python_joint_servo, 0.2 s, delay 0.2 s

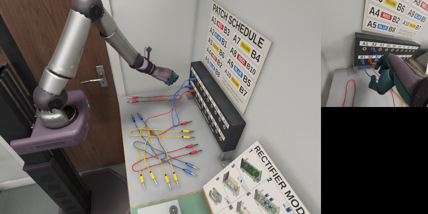R joints -25 39 10 108 70 -42 -13, 587 217 187, 41 21 -89, 80 -55 24, 9, tips 17 30 107, 18 64 108, 7 44 74, -10 40 66, -21 39 60. Torso joints 803. Base. Camera 346 -642 836, 15 71 -69, 98 -22 -1
arm.servo_j([-0.432, 0.680, 0.172, 1.892, 1.221, -0.729, -0.220])
arm.gripper.move(0.009)
arm.move_thumb(0.017, 0.030, 0.107)
arm.move_index(0.018, 0.064, 0.108)
arm.move_middle(0.007, 0.044, 0.074)
arm.move_ring(-0.010, 0.040, 0.066)
arm.move_little(-0.021, 0.039, 0.060)
torso.move(0.803)
base.move(0.000, 0.000, 0.000)

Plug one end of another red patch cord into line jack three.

arm.servo_j([-0.196, 0.728, 0.267, 2.099, 0.160, -0.718, 0.187])
arm.move_thumb(0.017, 0.030, 0.106)
